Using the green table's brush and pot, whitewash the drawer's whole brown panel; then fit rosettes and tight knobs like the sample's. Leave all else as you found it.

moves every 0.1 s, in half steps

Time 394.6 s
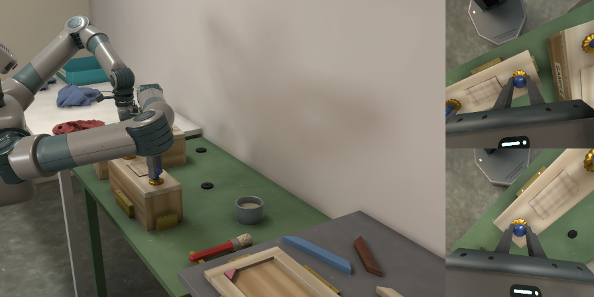C522 R444690656500600500546500589033e453622572 L413690710500600500486500599033e364592772

R498500499500644500500e493476501 L497500501500642500500e513554531
R498500499500644500500 L497500501500640500500
R498500499502642501500e491474501 L497500501500640500500e511548524
R498500499502642501500 L497500501500642500500
R498500499502642501500 L497500501500642500500e514546519
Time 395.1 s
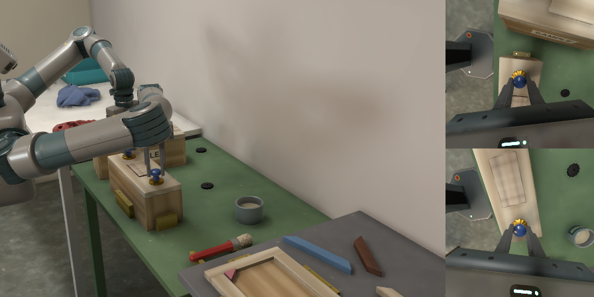C522 R444690656500600500600500503033e452616572 L413690710500600500579500562033e366602778

R498500499500642500500 L497500501500642500500
R498500499500640500500e490474502 L497500501500640500500e511544515
R498500499500640500500 L497500501500642500500
R498500499500642500500 L497500501500642500500e511540511
R498500499500642500500 L497500501500642500500
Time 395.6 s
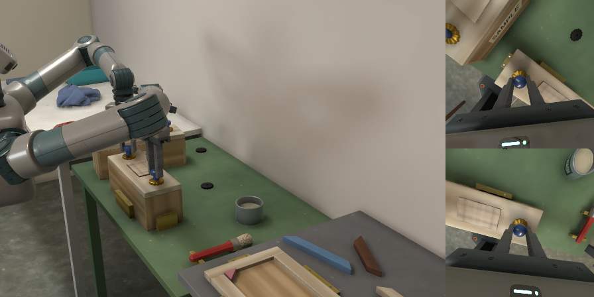C522 R444690656500600500553500415033e450610572 L413690710500600500593500463033e368612782

R498500499500642500500e489470506 L497500501500640500500
R498500499500642500500 L497500501500640500500
R498500499500642500500 L497500501500642500500e510536507
R498500499500640500500 L499500502500642500500
R498500499501640498500e485464511 L499500502500642500500
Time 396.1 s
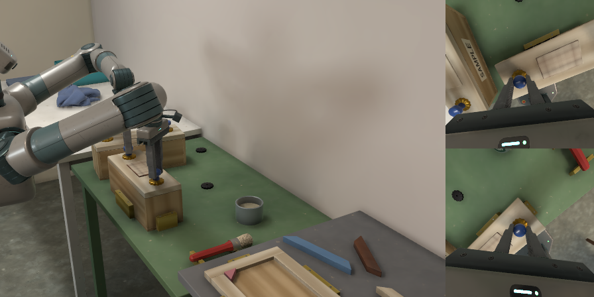C522 R444690656500600500453500412033e447603573 L413690710500600500515500401033e370619784

R497500501500642500500 L499500502500640500500
R497500501500634500500 L497500501500634500500e507530503
R498500499500596500500 L497500501500594500500
L497500501500550500500
hold
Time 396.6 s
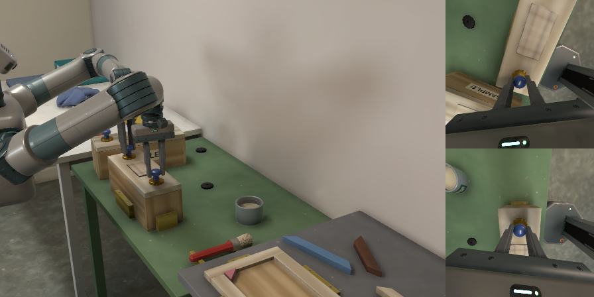C522 R444690656500600500406500465033e444597575 L413690710500600500445500416033e371625784

hold
hold
L497500501500500500500
hold
hold
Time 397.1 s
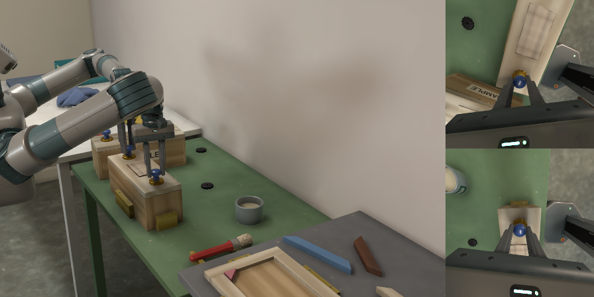C522 R444690656500600500406500466033e444597575 L413690710500600500444500417033e371625784

R497500501500480500511 L497500501500480500511
R497500501500458500500 L497500501500458500500
R497500501501420498500 L498498499500420500500
R498498499501390498500e515528495 L499498497500390500500e496474494
R496498498500368500500 L498498499500368500500
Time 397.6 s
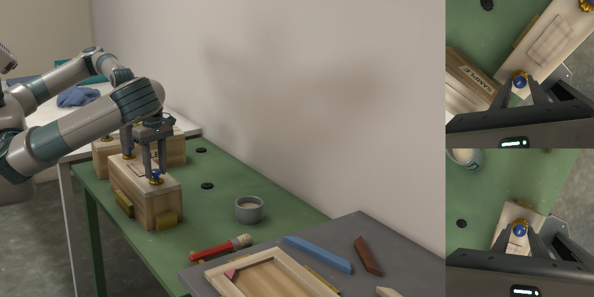C522 R444690656500600500433500426044e445601574 L413690710500600500490500401044e371623784

R498496499500362500500 L498498499502362501500
R498498499500360500500e517536496 L497498501500360500500e492468492
R500498500501360498500 L498498499500360500500
R498498499501358498500 L498498499500358500500e491462490
R497498501500358500500 L498498499500358500500
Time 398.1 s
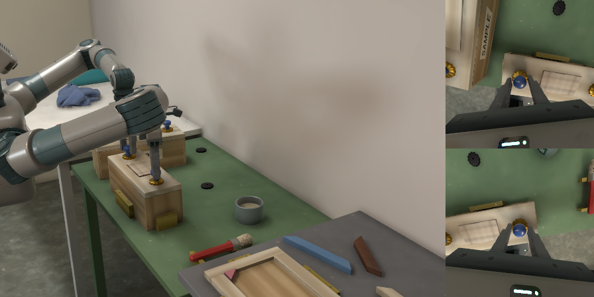C522 R444690656500600500530500405044e448608572 L413690710500600500581500441044e369615783

R497498501500358500500e513530501 L498498499502358501500
R497500501500360500500 L497498501500358500500
R497498501500358500500 L497498501500358500500e493462486
R498500499500358500500 L497498501500360500500
R498498499500358500500e511528500 L498498499500360500500e493458482
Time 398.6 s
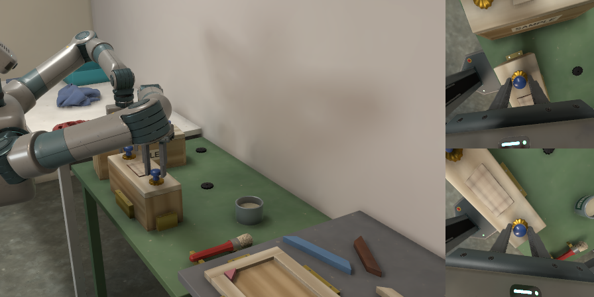C522 R444690656500600500598500478044e451614572 L413690711500600500592500540044e367607780

R498498499500360500500 L498498499500360500500
R498498499500360500500 L498498499500358500500e491458479
R498498499500360500500 L496498500500358500500
R497498501500358500500e508526501 L497498501500358500500e491456475
R497498501500358500500 L498498499500360500500
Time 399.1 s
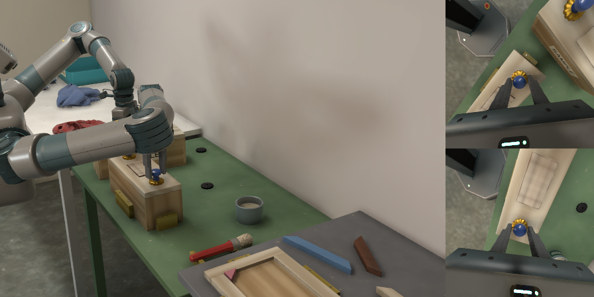C522 R444690656500600500568500573044e453620572 L413690710500600500511500599044e365598776

R497498501500358500500e507522503 L498498499500360500500e492452468
R497498501500360500500 L498498499500358500500
R498498499500360500500 L497498501500358500500e490450463
R498500499500358500500 L497498501500358500500
R498498499500358500500e507522503 L497498501500360500500e489448454
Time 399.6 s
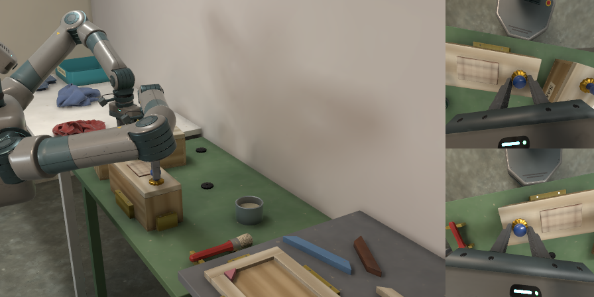C522 R444690656499600500471500596044e454625572 L413690710500600500419500559044e362587769

R497500501500366500500 L498498499500366500500
R497498501501406498500 L497498501500406500500
R497500501501450498500 L497498501500450500500
R497498501
hold
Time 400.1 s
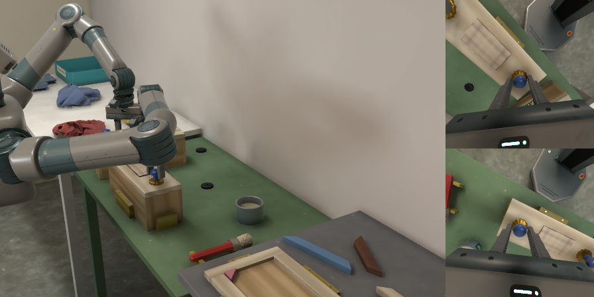C522 R444690656500600500427500568044e455628572 L413690710500600500401500511044e361580762

hold
hold
R498498499500518500460 L498498499500518500460
R498498499500542500460 L498498499500542500460
R498498499500580500490e497484501 L497498501500580500466e509534530
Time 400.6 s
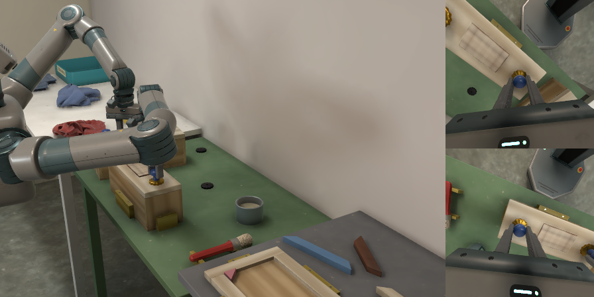C522 R444690656500600500437500578033e455628572 L413690710500600500403500525033e361581763

R498498499500610500490 L497498501500610500500
R498498499500630500490 L497500501500630500500e514554543
R498498499499640502500 L497500501498638499500
R498498499500642500500e495476502 L497500501500640500500e514556539
R498498499500642500500 L497500501500642500500
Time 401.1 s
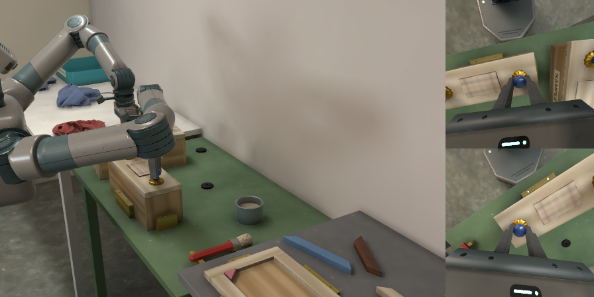C522 R444690656500600500528500596033e454623572 L413690710500600500465500594033e363591772

R498498499500642500500e493474501 L496500500500642500500e513552531
R498498499500642500500 L496500500500642500500
R498498499500642500500e494476500 L496500500500640500500e513550527
R498498499500642500500 L497500501500640500500
R498498499502642501500e491474501 L497500501499642502500e512546523
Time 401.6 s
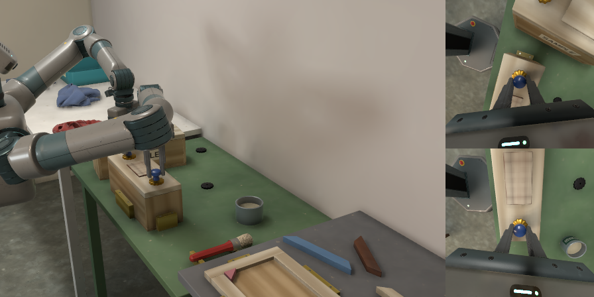C522 R444690656500600500597500524033e452618572 L413690710500600500564500577033e366601778

R498498499502642501500 L497500501499642502500
R498498499502642501500 L497500501499642502500
R498498499500642500500e490474502 L497500501499642502500e511544515
R498498499500642500500 L497500501500640500500
R496498498500642500500 L497500501500640500500
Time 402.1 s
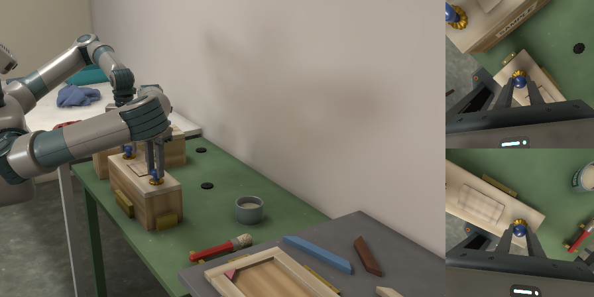C522 R444690656500600500569500428033e450612572 L413690710500600500599500483033e368610781

R496498498500642500500e490470504 L497500501500642500500e511540511
R496498498500640500500 L497500501500642500500
R496498498500640500500 L497500501500642500500
R496498498500640500500e486468507 L497500501500642500500e510538507
R496498498500642500500 L497500501500642500500
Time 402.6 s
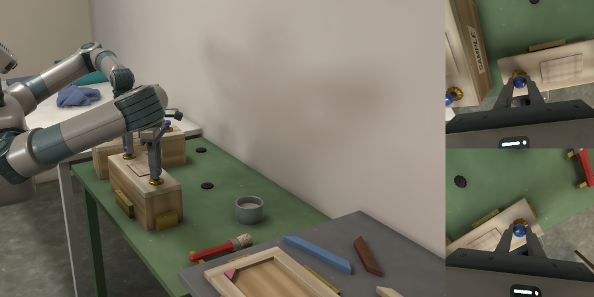C522 R444690656500600500473500404033e448605573 L413690710500600500535500406033e370619784

R498498499500642500500 L497500501500642500500
R498498499500642500500 L497500501500640500500e509534504
R498498499500634500500 L498500499500634500500
R498498499500596500500 L498500499500594500500
L498500499500550500500
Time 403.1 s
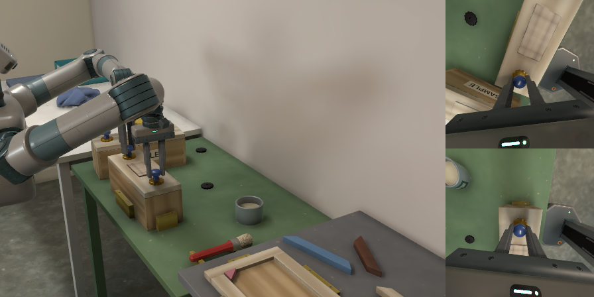C522 R444690656500600500407500462033e445599574 L413690710500600500448500415033e371625785

hold
hold
hold
hold
hold
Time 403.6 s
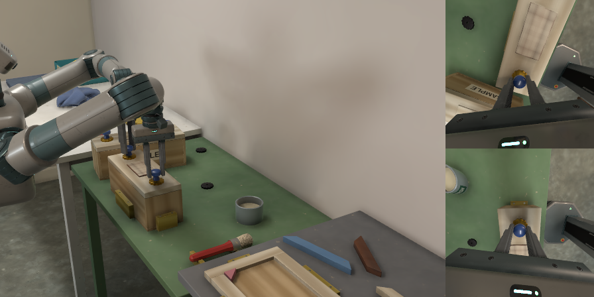C522 R444690656500600500406500466033e444598574 L413690710500600500445500417033e371626785

hold
R498500499
hold
hold
R498500499500482500511e501500503 L498500499500482500511
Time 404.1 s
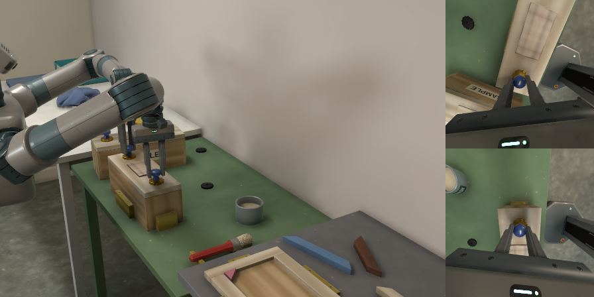C522 R444690656500600500406500465033e444598574 L413690710500600500445500416033e371626785

R498500499500458500500 L498500499500460500500
R498500499500422500500 L498498499500422500500e498482495
R498498499501390498500 L498498499500390500500
R496498498501370498500 L498498499500368500500e493470495
R498498499501362498500 L497498501502362501500
